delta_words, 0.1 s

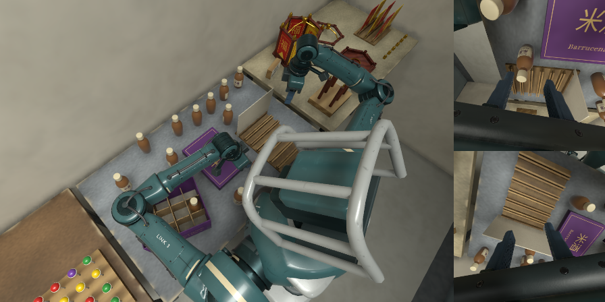R 259 697 614, 0 100 0, -18 0 -98, 48. L 93 808 398, 36 90 23, -56 1 83, 48. Base. Camera 1008, 4 88 47, 100 -4 0

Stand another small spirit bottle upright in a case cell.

R right 5 up 1 away 6 tipaway 0 L right 44 down 7 away 24 tipaway 1 cw 2 tipright 1 B500500500
